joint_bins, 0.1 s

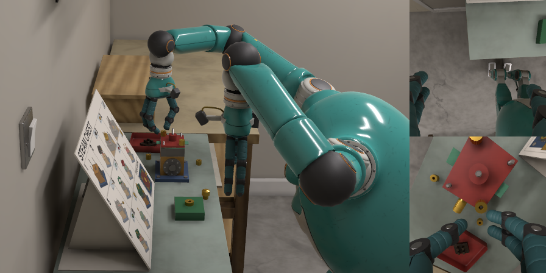R joints 133 73 -83 99 110 -95 13, 516 -205 118, -1 0 -100, 74 67 -1, 25, tips 0 -22 146, 12 20 146, -12 21 146. L joints 143 106 -67 125 -48 113 -30, 316 308 220, 0 -1 -100, 0 -100 1, 126, tips 0 75 145, 12 -74 147, -12 -74 147. Torso joints 352. Camera 349 1575 792, 2 -93 -36, -100 -4 4

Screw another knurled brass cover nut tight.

126 127 133 136 128 127 104 53 128 128 128 128 130 128 128 128 128 128 128 128 128 128 128 128 255 128 128 128 128 128 128 128 128 128 128
